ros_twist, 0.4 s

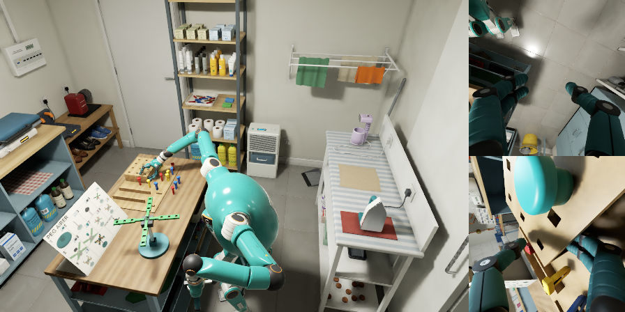R 468 -631 879, 77 8 -63, -62 -7 -78, 64, tips 0 -42 146, 12 40 147, -12 40 147. L 295 465 1042, 1 1 -100, 16 99 1, 59, tips 0 39 145, 12 -37 146, -12 -37 146. Base. Camera 322 1119 2201, -23 -78 -58, -96 29 -2

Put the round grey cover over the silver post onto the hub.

right_twist: {linear: {x: 0.000, y: 0.000, z: -0.004}, angular: {x: 0.00, y: 0.00, z: 0.00}}
right_gripper: {position: 0.068}
right_thumb: {thumb_x: 0.000, thumb_y: 0.000, thumb_z: 0.000}
right_index: {index_x: 0.000, index_y: 0.003, index_z: 0.000}
right_middle: {middle_x: 0.000, middle_y: 0.003, middle_z: 0.000}
left_twist: {linear: {x: 0.000, y: 0.000, z: 0.000}, angular: {x: 0.00, y: 0.00, z: 0.00}}
left_gripper: {position: 0.060}
left_thumb: {thumb_x: 0.000, thumb_y: 0.000, thumb_z: 0.000}
left_index: {index_x: 0.000, index_y: 0.000, index_z: 0.000}
left_middle: {middle_x: 0.000, middle_y: 0.000, middle_z: 0.000}
cmd_vel: {linear: {x: 0.000, y: 0.000}, angular: {z: 0.000}}
